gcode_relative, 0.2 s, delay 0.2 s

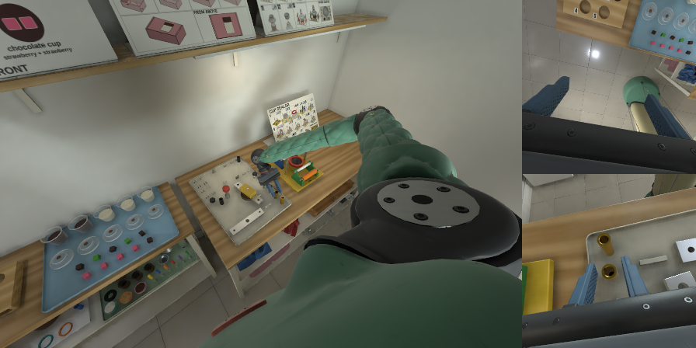R 537 -475 52, -67 -4 -74, -5 100 0, 36. L 626 635 593, 0 0 -100, 0 -100 0, 110. Base. Head -38 47. Camera 124 -47 830, 54 -42 -73, -61 -79 0

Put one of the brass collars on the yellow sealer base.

T1 G91 G1 X0.6 Y-0.2 Z-1.5
T2 G91 G1 X-0.4 Y0.0 Z0.2
